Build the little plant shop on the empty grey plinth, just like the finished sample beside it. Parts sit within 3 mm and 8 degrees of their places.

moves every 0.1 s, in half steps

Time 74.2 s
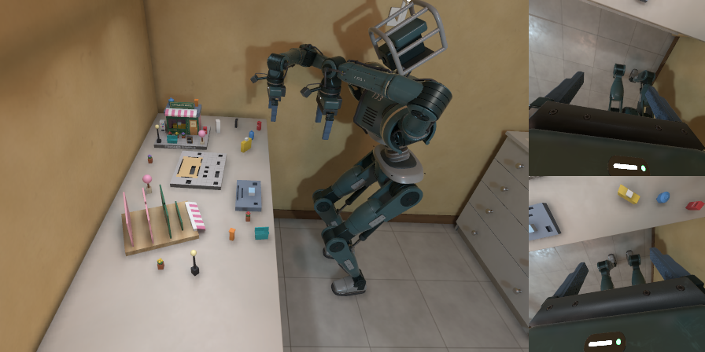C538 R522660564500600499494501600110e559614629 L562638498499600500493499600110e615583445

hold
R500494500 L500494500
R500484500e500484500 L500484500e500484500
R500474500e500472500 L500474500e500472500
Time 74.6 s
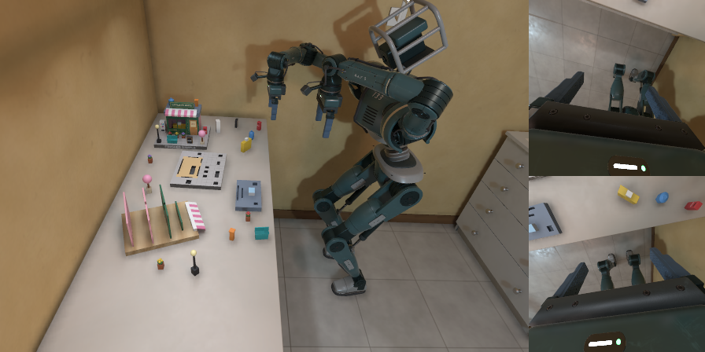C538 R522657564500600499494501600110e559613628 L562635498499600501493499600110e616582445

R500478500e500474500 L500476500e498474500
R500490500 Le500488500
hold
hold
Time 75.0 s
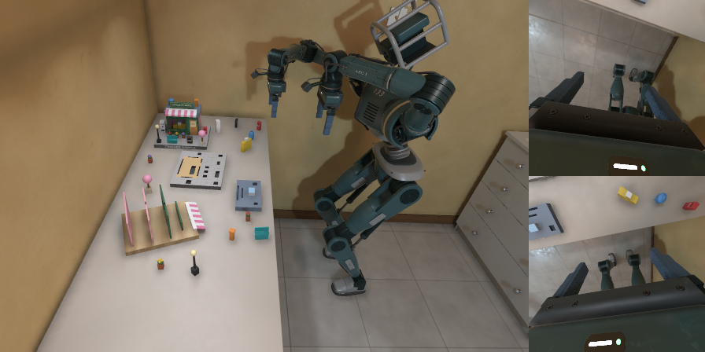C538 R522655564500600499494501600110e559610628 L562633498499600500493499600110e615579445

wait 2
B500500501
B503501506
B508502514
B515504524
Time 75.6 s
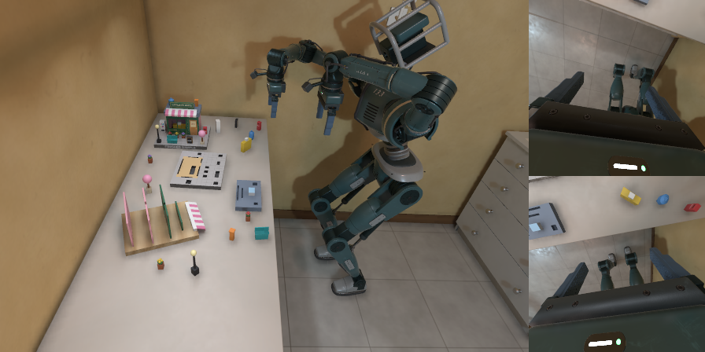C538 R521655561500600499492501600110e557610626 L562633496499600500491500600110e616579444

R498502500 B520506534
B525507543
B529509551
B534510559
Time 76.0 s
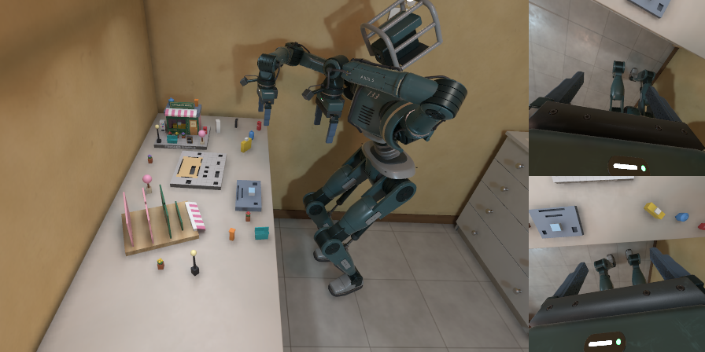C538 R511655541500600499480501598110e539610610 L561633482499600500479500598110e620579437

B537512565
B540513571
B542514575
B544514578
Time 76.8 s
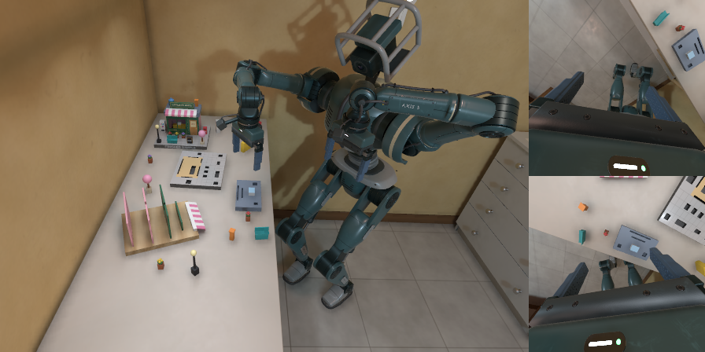C538 R499655462500600499439501579110e493610537 L569633431499600500438499579110e643579417

B543514577
B541513573
B538513568
B535511562
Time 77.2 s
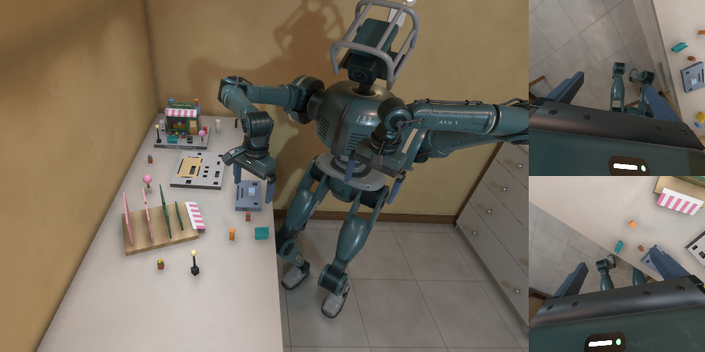C538 R506655424501600499423501564110e484610496 L581633409499600500422499563110e657579411

B531510555
B527508547
B522506538
B517504530
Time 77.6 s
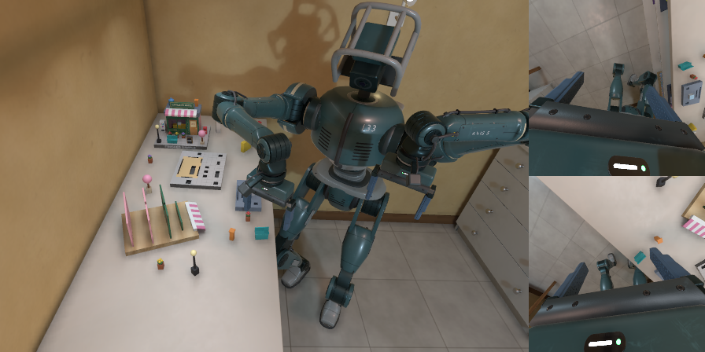C538 R515655400501600499414501552110e483610467 L592633396499600500414499551110e666579409

B511503520
B506502510
hold
hold
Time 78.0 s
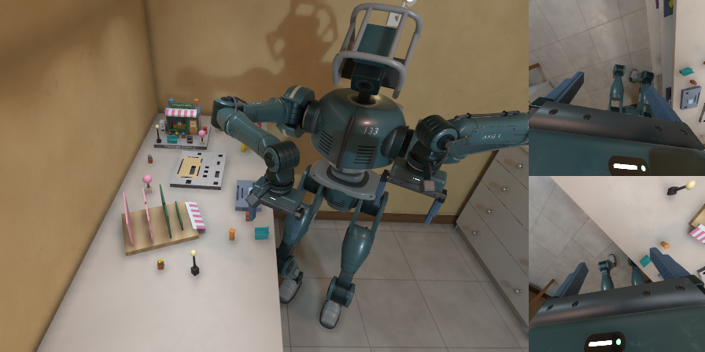C538 R519655394501600499412501548110e484610460 L596633392499600500412499548110e669579409

hold
hold
hold
hold
R502500500500500498500
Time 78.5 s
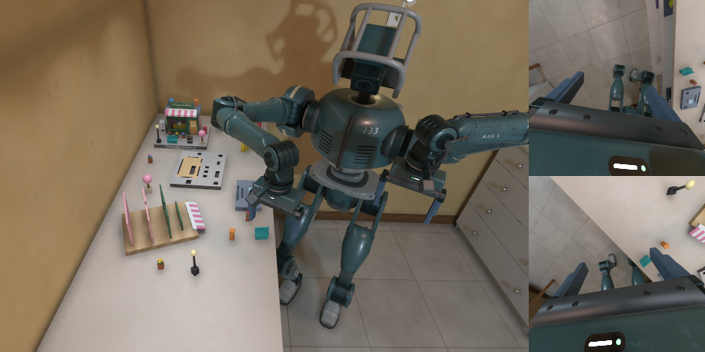C538 R518655394501600499413501548110e484610460 L595633393499600500412499548110e669579409

R508502502501502494500
R513504505500506490500
R520506509502510484500
R528506511504512476500
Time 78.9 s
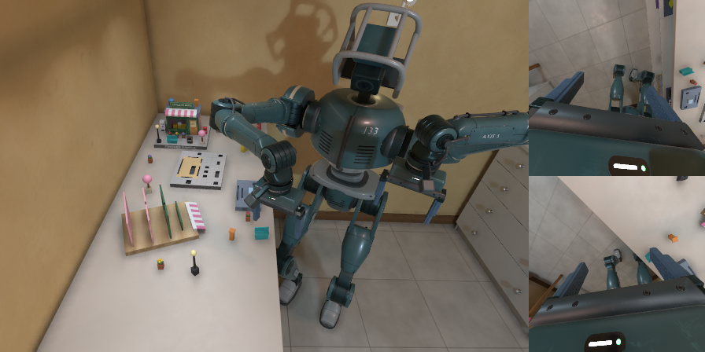C538 R522656395510599500416509553110e483611461 L595633393499600500412499548110e669579409

R536506513505516470500
R539504515508520467500
R545498519511522462500
R548492522514524458500
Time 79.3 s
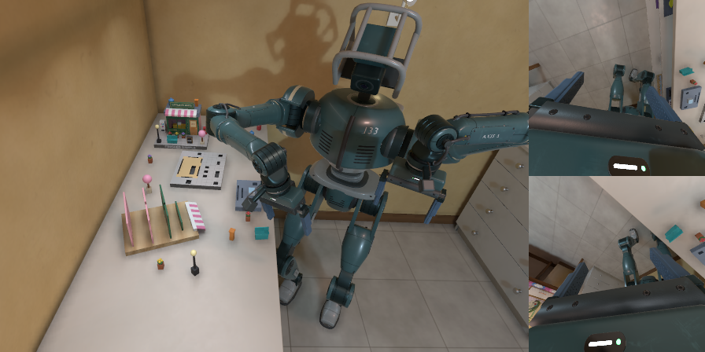C538 R531656399536593503429525566110e479617463 L595633393499600500412499548110e669579409

R550482524517528453500
R550472524521532447500
R547462526528534443500
R541450526533536440500
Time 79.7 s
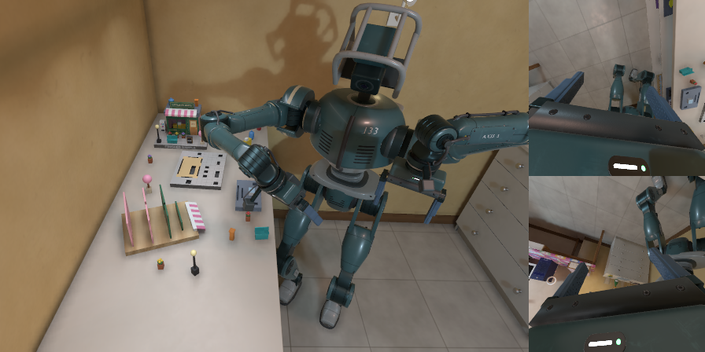C538 R541649404571571504461534585110e474626468 L595633393499600500412499548110e669579409

R533436524539538439500
R519424523546536437500
R505416522551534432500
R490408518558532429500
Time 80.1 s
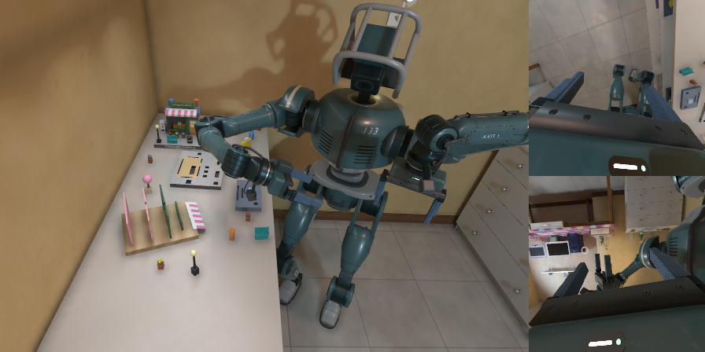C538 R544633409596529498499511599110e469635476 L595633393499600500412499548110e669579409

R472402516565528427500
R453398516569524426500
R435400513571518424500e483546564
R417406511574510421500e486544567
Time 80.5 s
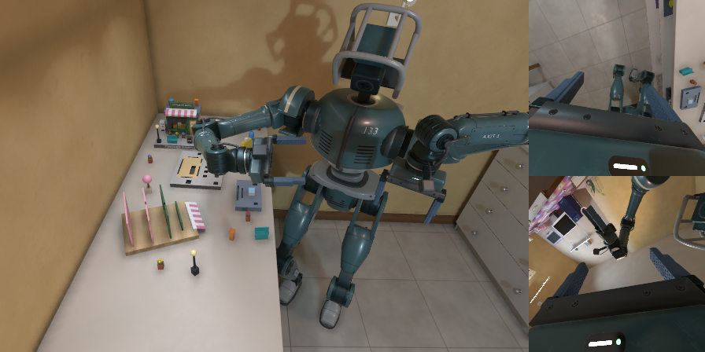C538 R533611412596478483506458590110e464644489 L595633393499600500412499548110e669579409

R401414511577504419500e490540570
R387422510577498418500e491530574
R380434511577490416500e493522574
R374448509576482413500e496518577
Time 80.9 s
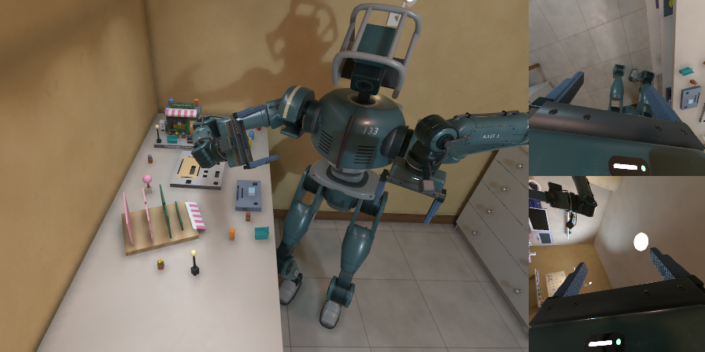C538 R512597414574444463472424559110e462650505 L595633393499600500412499548110e669579409

R374462509573478410500e499512574
R379478508569474409500e501504576
R387492508567470409500e503496575
R398504507563466408500e503488573
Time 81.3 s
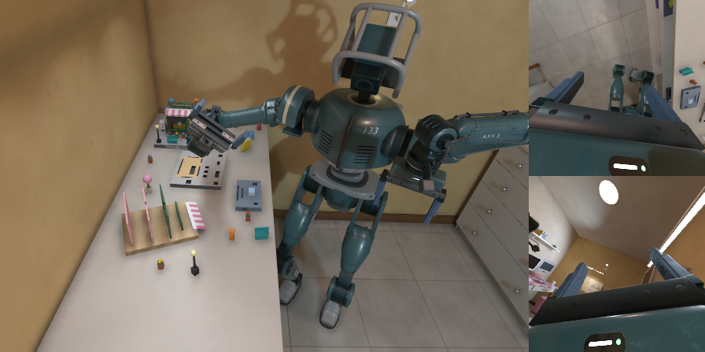C538 R483592416534431436413451506110e462651521 L595633393499600500412499548110e669579409

R410516506561464408500e505478567
R423526502559464407500e507474567
R440536500557464407500e507464557
R457550498557466407500e508458555
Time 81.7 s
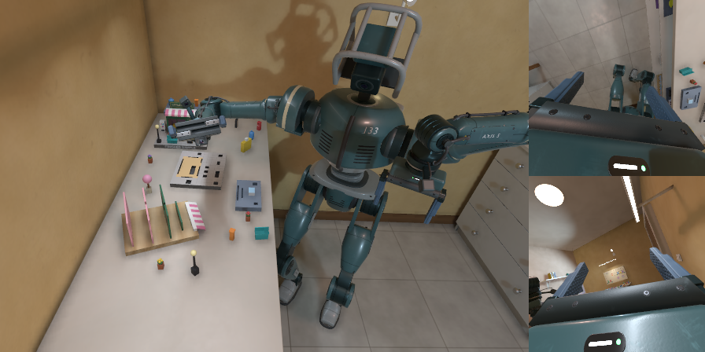C538 R469599417510449415406524475110e464645536 L595633393499600500412499548110e669579409

R472564496560470409500e508450551
R484580496566474411500e511436548
R494596501574482415500
R500610510581492429500e516418535
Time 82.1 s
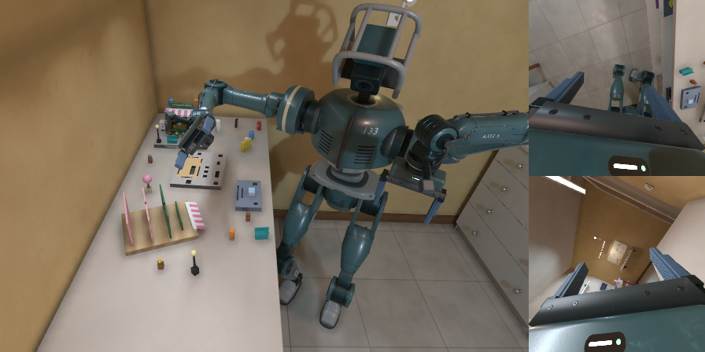C538 R466617417504494400447584493110e466631546 L595633393499600500412499548110e669579409

R498612524580500447500e516410526
R495610538579504461500e517412514
R488598551574508474500e519414505
R484586560572510484500
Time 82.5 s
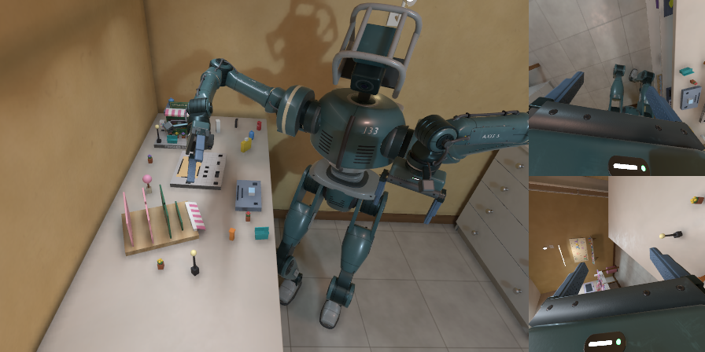C538 R464640427504548412472585545110e469613550 L595633393499600500412500548110e669579409

R482570568566512489500
R483558572563512492500
R484544574559512493500
R488532575557514495500
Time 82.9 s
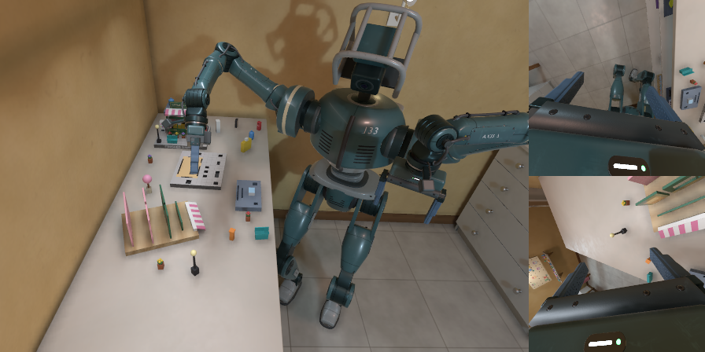C538 R461651442501582442483557580110e474597548 L595633393499600500412499548110e669579409

R493522572550514495500
R494514568546512496500
R497506563542512496500
R501500556538510497500
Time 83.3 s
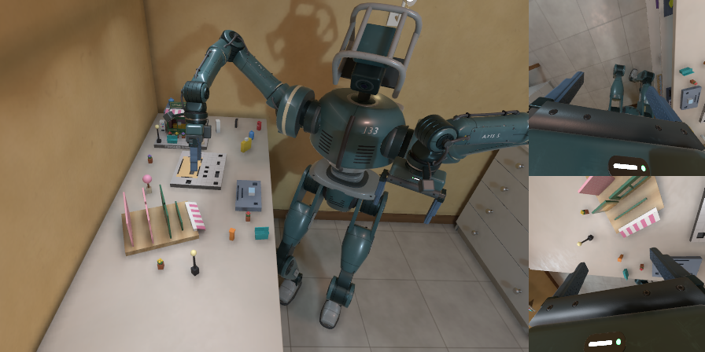C538 R460653457500596472493528596110e479586544 L595633393499600500412499548110e669579409

R503496550533510498500
R502494544529510499500
R504492536525508498500
R503492530521506499500
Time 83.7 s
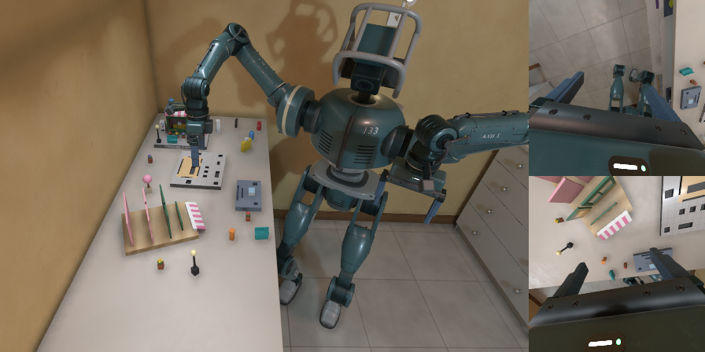C538 R461651466500600493499507600110e482580540 L595633393499600500412499548110e669579409

R503492523516504500500
R502494517510504500500
R502498509506502499500
R501500504
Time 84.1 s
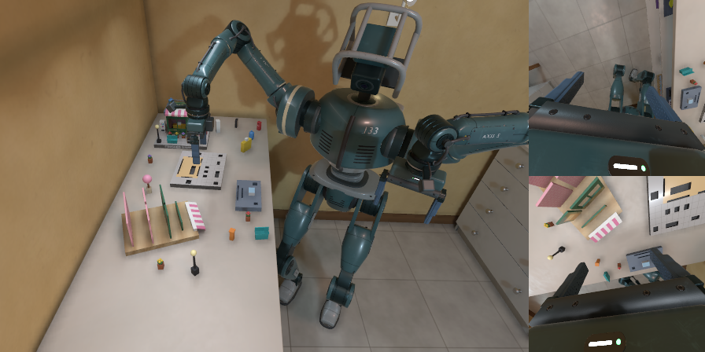C538 R462650469500600500502500600110e484577539 L595633393499600500412499548110e669579409

hold
hold
R489490514500500500460
R473484528500500500460
R452494548500500500460
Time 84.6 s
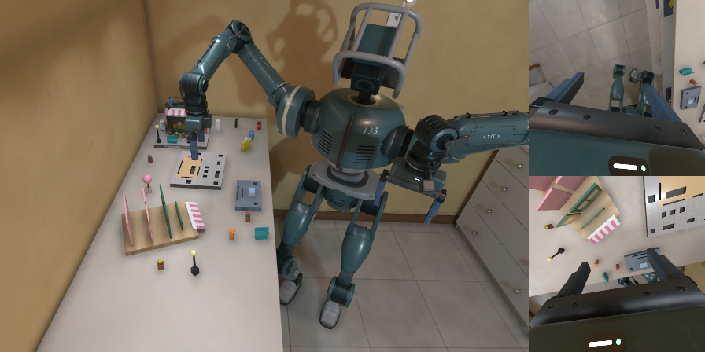C538 R459648472500600500502500600096e484578541 L595633393499600500412499548110e669579409

R437508565500500500460
R429520574500500500460e501528541
R429526574502500500460
R429530574501500502467
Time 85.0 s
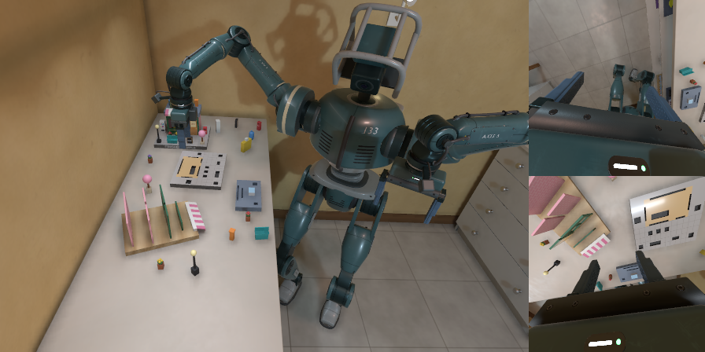C538 R445651487501600500502500600060e484584550 L595633393499600500412499548110e669579409

R429532574
R430534572
R430536572
R430536572e490522508
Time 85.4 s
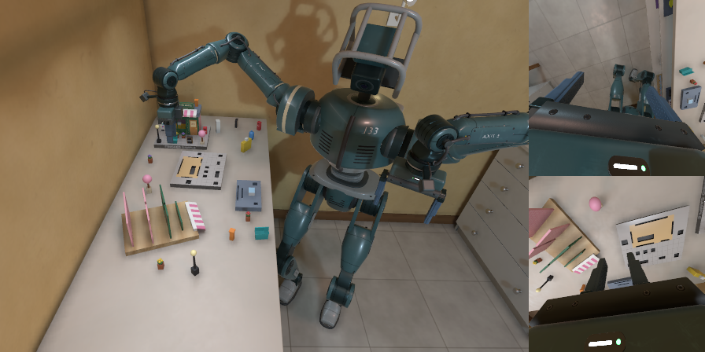C538 R430659503500600500502500600036e482591555 L595633393499600500412499548110e669579409

R432536572e487522503
R432538572
R432542570
R432544570
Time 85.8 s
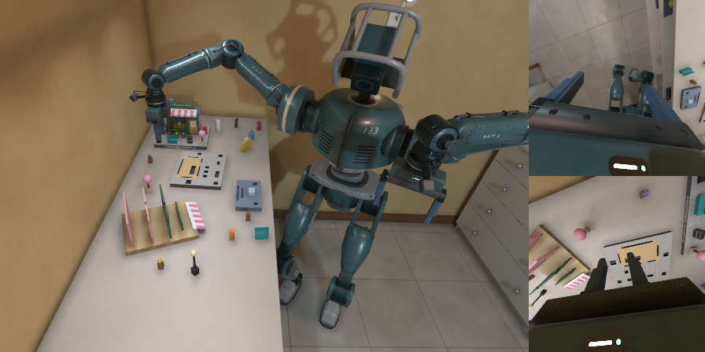C538 R415667518501600500502500600036e479598556 L595633393499600500412499548110e669579409

R434546569
R435552567
R438556563501500502500
R446560555
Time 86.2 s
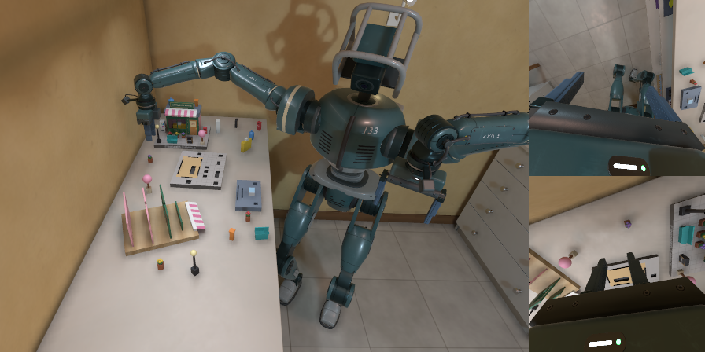C538 R402678533501600500502500600036e472610553 L595633393499600500412499548110e669579409

R457558543
R473552527
R487538511
R495520505
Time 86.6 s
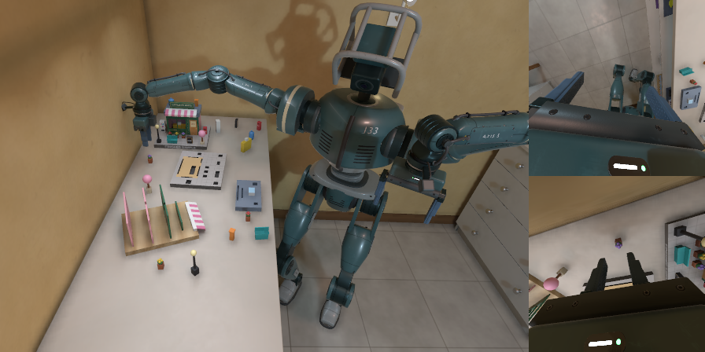C538 R396689540500600500502500600036e468620550 L595633393499600500412499548110e669579409

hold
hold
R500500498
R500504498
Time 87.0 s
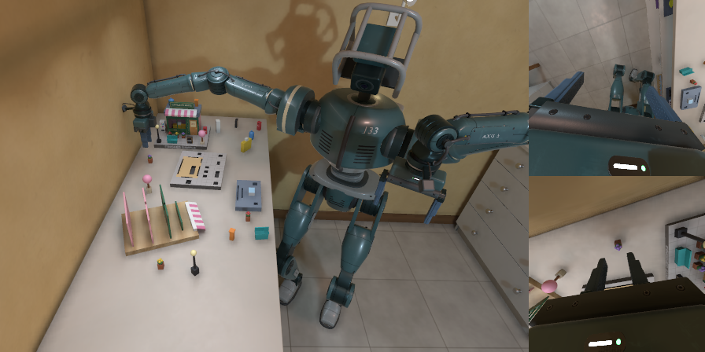C538 R395689540500600500502500600036e468621550 L595633393499600500412499548110e669579409

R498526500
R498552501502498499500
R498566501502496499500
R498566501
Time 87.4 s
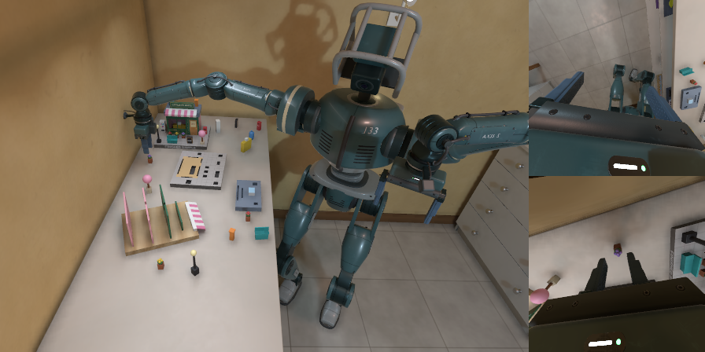C538 R395699540501600501500499600036e467627549 L595633393499600500412499548110e669579409

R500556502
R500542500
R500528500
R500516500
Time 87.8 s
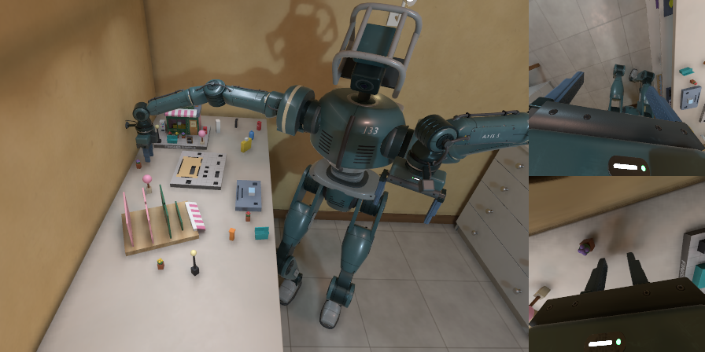C538 R395708540501600501500499600036e466632547 L595633393499600500412499548110e669579409

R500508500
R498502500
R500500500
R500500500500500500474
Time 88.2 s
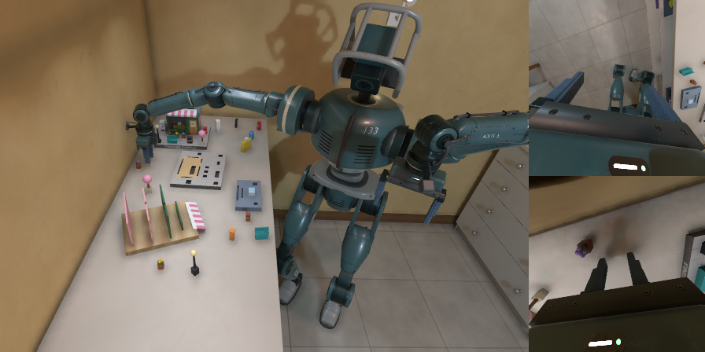C538 R395709540501600501500499600036e466633547 L595633393499600500412499548110e669579409

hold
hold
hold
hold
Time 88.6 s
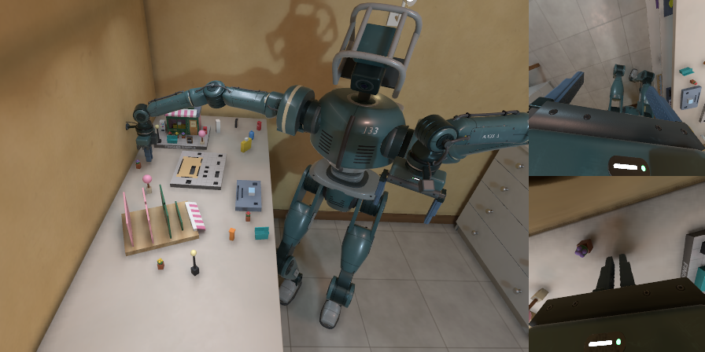C538 R395709541501600501500499600010e466633547 L595633393499600500412499548110e669579409

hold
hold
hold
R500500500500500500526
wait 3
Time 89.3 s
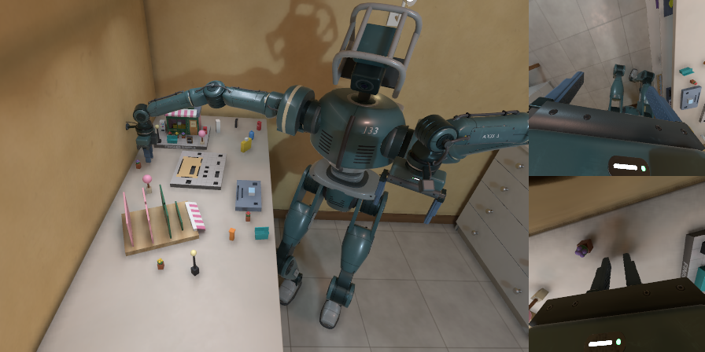C538 R395709540501600501500499600027e466633547 L595633393499600500412499548110e669579409

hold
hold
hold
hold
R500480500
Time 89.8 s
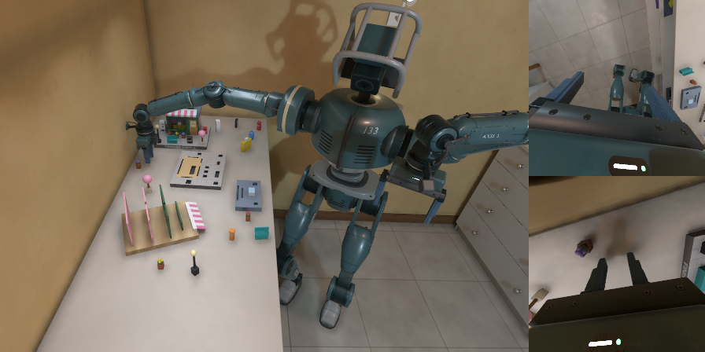C538 R395709540501600501500499600036e466633547 L595633393499600500412499548110e669579409

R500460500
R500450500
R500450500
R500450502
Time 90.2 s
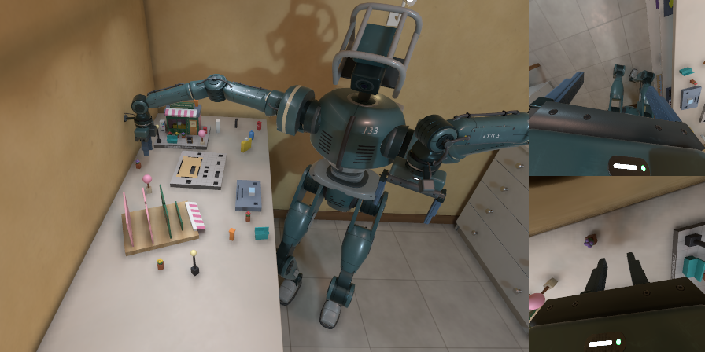C538 R395699540500600501500499600036e467627548 L595633393499600500412499548110e669579409

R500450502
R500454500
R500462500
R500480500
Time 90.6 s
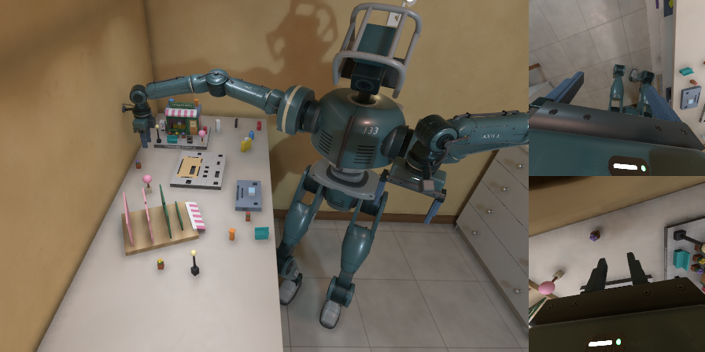C538 R395689540500600501500499600036e468623550 L595633393499600500412499548110e669579409

R502494500
hold
hold
R495488495500500502500
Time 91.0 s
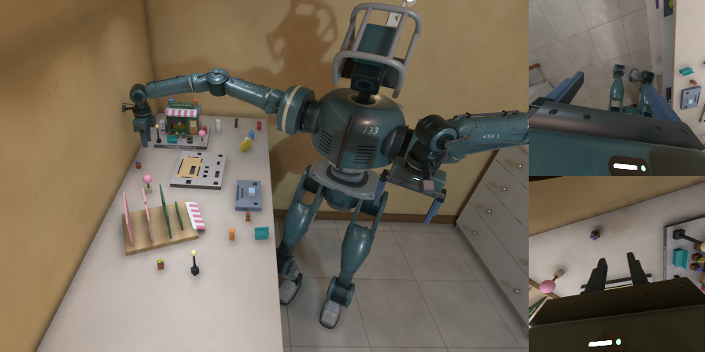C538 R395689540500600501500499600036e468622550 L595633393499600500412499548110e669579409

R487480485501500506500
R474496469500502516500
R465520455501502523500
R465542455499502522500
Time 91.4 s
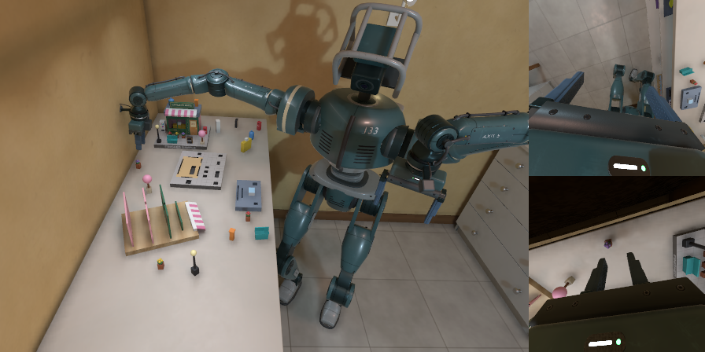C538 R389690533488599502501498600036e468623550 L595633393499600500412499548110e669579409

R471554464500502518500
R482552479500502510500
R492538490
R497520497500500502500
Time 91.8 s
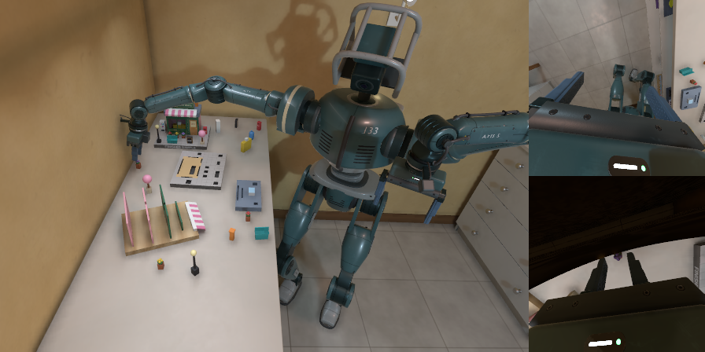C538 R386700529482598502502499600036e467629548 L595633393499600500412499548110e669579409

hold
hold
hold
R500518502500494500500
R498534501500490500500
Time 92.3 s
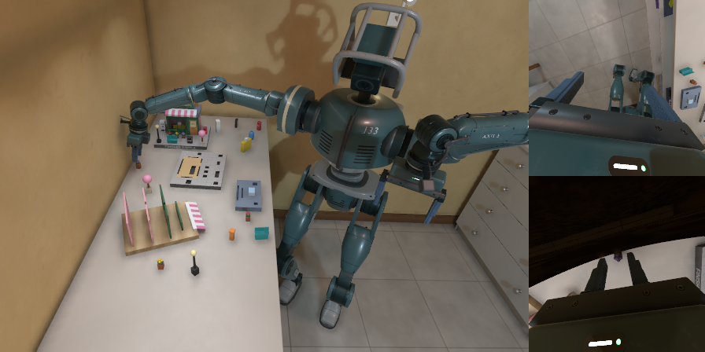C538 R386701530481598501501499600036e466630547 L595633393499600500412499548110e669579409

R498538500500492500500
R500530500
R500520502
R500514500
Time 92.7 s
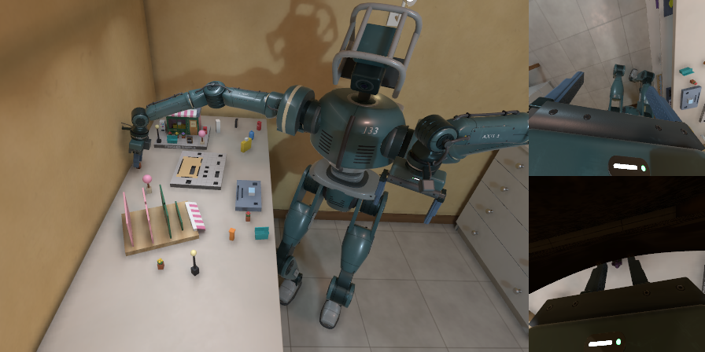C538 R386708530481598501497499600036e466634546 L595633393499600500412499548110e669579409

hold
hold
R500500500500500500474
hold
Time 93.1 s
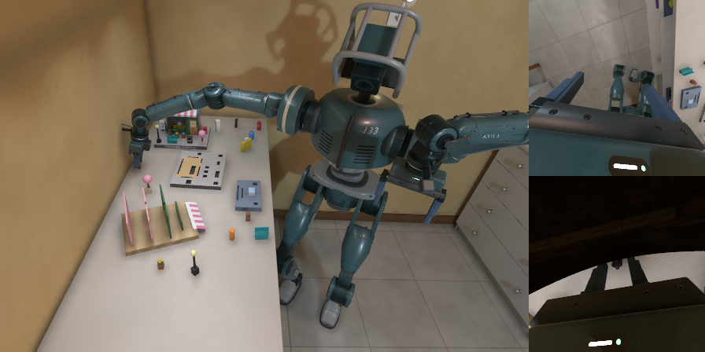C538 R386709530481598501497499600031e466634546 L595633393499600500412499548110e669579409

hold
hold
hold
hold
R500500500500500500494
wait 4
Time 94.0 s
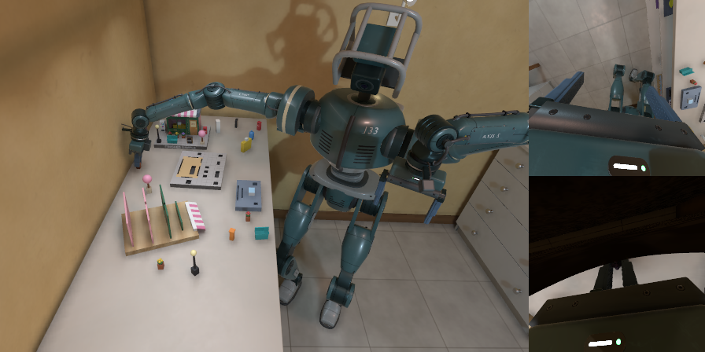C538 R385709530481598501497499600016e466634546 L595633393499600500412499548110e669579409

R510478500
R526458502
R557452503
R588462502500502500500
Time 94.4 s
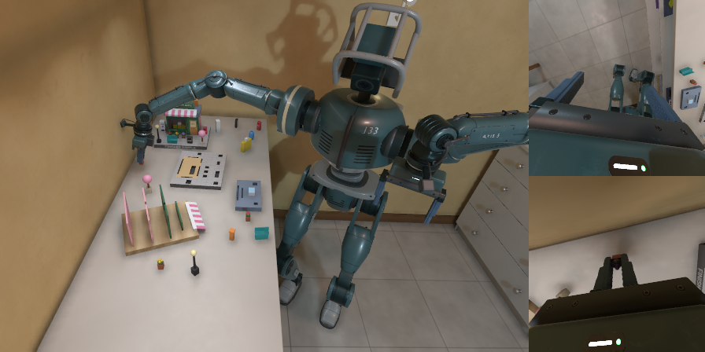C538 R391702529481598501497498600016e468620550 L595633393499600500412500548110e669579409

R607472507500504500500
R614478506499504498500
R614484506499504498500e548408505
R612488504e548418497
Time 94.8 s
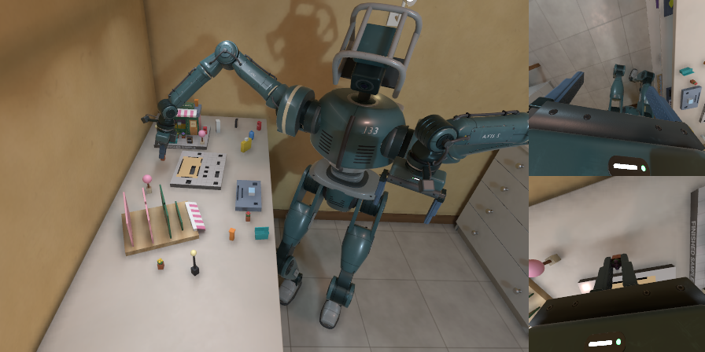C538 R415697531480598501499499600016e478595553 L595633393499600500412500548110e669579409

R612490504500502498500e547426493
R612494504499502498500e543434485
R612498504499502498500e537438476
R608504503500502498500e528444459
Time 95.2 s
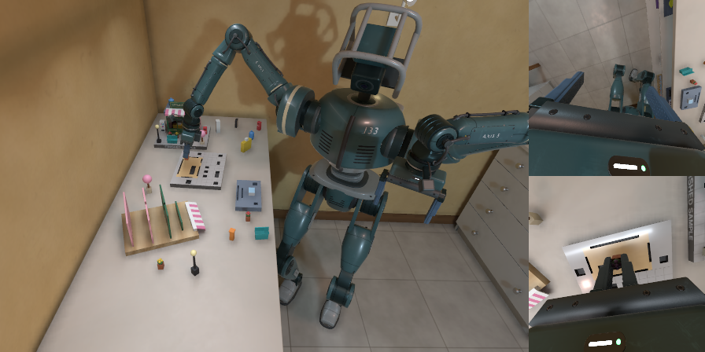C538 R439695531481598501501499600016e488580549 L595633393499600499412500548110e669579409

R596512502500502500500
R578522502500502500500
R549530501
R523534499
